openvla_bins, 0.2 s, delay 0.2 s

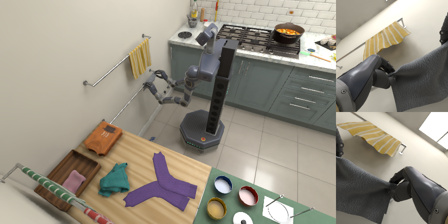R -138 -428 1912, -96 -20 19, -2 -65 -76, 8, tips 15 37 123, 21 58 126, 4 62 127, -13 56 123, -28 56 109. L -223 -293 1802, -81 -43 40, 3 65 76, 4, tips 15 -40 123, 21 -58 125, 4 -60 125, -13 -59 121, -28 -56 109. Base. Camera 1899, -6 -66 -75

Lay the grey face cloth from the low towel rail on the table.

129 128 128 128 128 128 0 128 128 128 128 128 128 128 128 128 128 128 128 128 128 128 129 129 127 128 128 128 0 128 128 128 128 128 128 128 128 128 128 128 128 128 128 128 128 128 128
